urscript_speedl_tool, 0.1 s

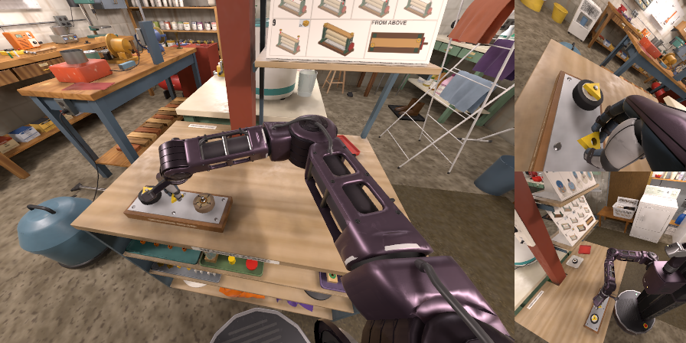R -237 396 308, 0 100 -1, -78 1 63, 18, tips 13 22 104, 20 55 105, 5 49 107, -8 36 47, -18 35 43. Base. Head -15 44. Camera 1267, 0 70 71, 100 0 0

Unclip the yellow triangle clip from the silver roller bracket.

speedl(in_tool([-0.002, 0.002, 0.064, 0.00, 0.00, 0.00]), a=5)
rq_move(246)
set_thumb([-0.003, -0.022, 0.005])
set_index([-0.001, 0.010, 0.000])
set_middle([0.000, 0.015, 0.001])
set_ring([0.000, 0.000, 0.000])
set_little([0.000, 0.000, 0.000])
set_base([0.000, 0.000, 0.00])
set_head([0.00, 0.00])
